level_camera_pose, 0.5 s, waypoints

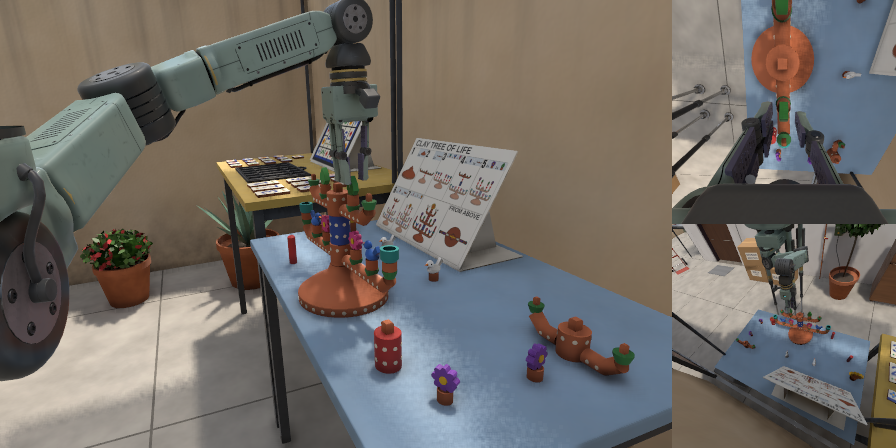R 23 134 764, 1 100 1, 91 -1 42, 29. Base. Camera 408, -1 29 96, 100 5 0
R506533441501600501591499542029 B500500500

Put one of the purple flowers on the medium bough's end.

R513534422495599510586499550032
